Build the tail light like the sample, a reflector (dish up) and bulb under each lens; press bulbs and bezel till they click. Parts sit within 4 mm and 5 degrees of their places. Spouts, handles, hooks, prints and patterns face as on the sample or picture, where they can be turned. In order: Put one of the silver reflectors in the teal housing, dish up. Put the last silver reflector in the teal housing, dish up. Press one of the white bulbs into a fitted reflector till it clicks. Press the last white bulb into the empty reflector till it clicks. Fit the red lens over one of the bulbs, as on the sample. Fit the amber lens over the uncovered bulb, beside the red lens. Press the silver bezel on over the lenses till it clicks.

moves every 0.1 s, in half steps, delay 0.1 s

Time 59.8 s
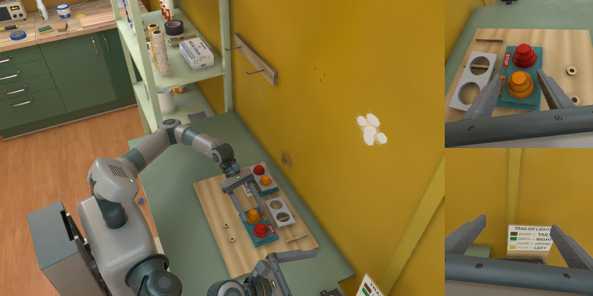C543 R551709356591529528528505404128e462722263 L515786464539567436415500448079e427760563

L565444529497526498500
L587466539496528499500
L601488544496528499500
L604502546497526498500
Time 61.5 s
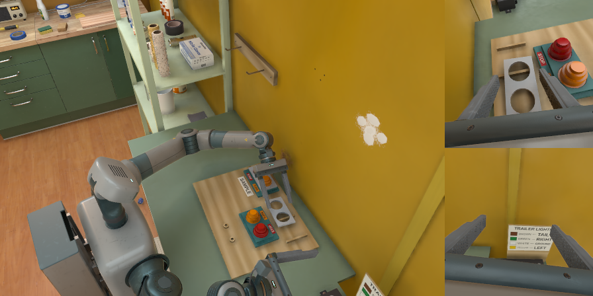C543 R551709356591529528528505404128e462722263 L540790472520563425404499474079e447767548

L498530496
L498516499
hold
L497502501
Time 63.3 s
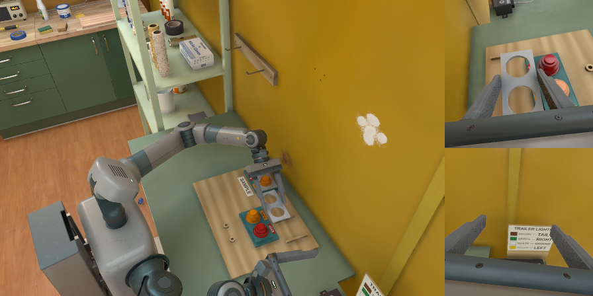C543 R551709356591529528528505404128e462722263 L530778464523568431405500468070e444756553

L408510440507494504500
L428526454507496504500
L454524472
L476516486502498501500
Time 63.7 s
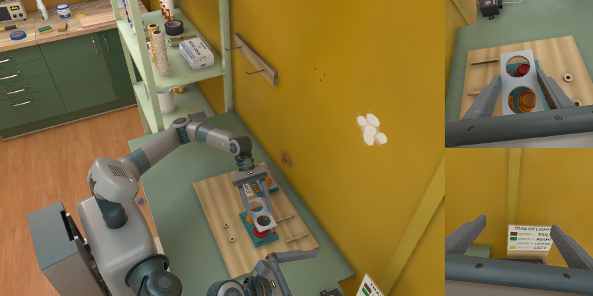C543 R551709356591529528528505404128e462722263 L517781456524572434406500465070e440755555

hold
hold
L497498501500500500500
L497498501
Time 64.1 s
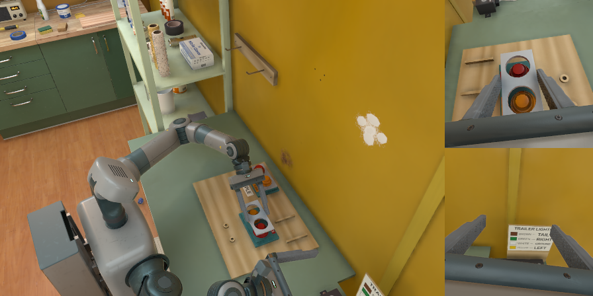C543 R551709356591529528528505404128e462722263 L517782455524572435406500465070e440755556

L497500501
L497516501
L496532502
L496542502498500499500
L498538503
L497526501
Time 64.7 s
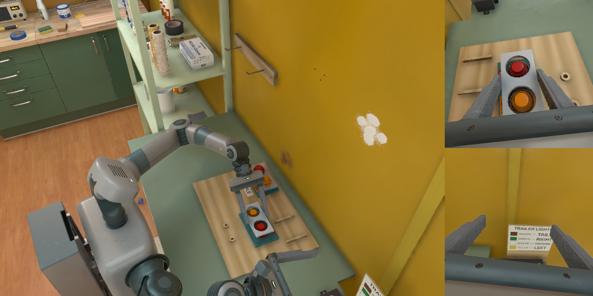C543 R551709356591529528528505404128e462722263 L516787455524571434406500465070e439759556

L497514501
hold
hold
hold
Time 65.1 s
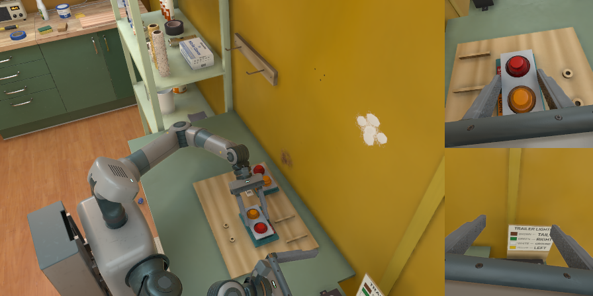C543 R551709356591529528528505404128e462722263 L516789455524571434406500465070e439760556

L497510501
L497522501e497506501
L497528501e498510499
L497528501
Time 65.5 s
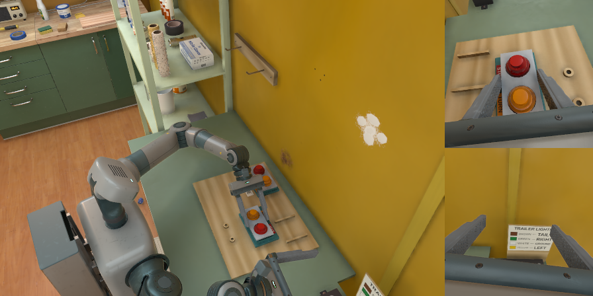C543 R551709356591529528528505404128e462722263 L516792455524571434406500465070e438761556

L497526501
L497530501
hold
hold
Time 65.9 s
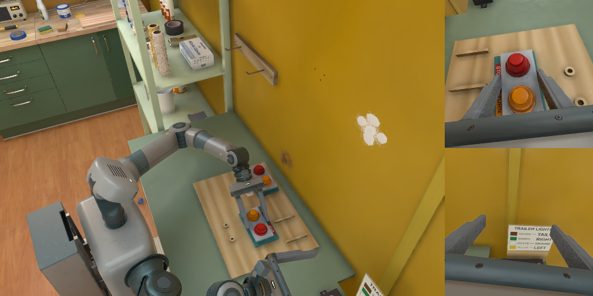C543 R551709356591529528528505404128e462722263 L516792455525570433406500465070e438762556

hold
L497516501
L497504501
L497498501
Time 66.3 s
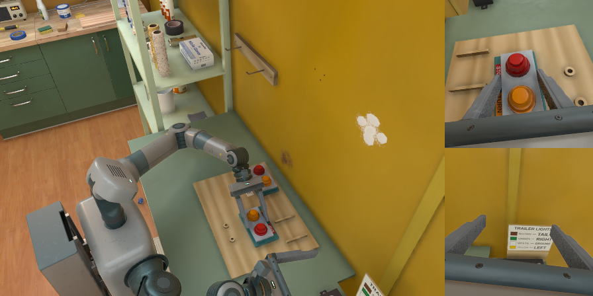C543 R551710356591529528528505404128e463722263 L517792455525570433406500465070e438762556

L497494501
L497492501
hold
hold
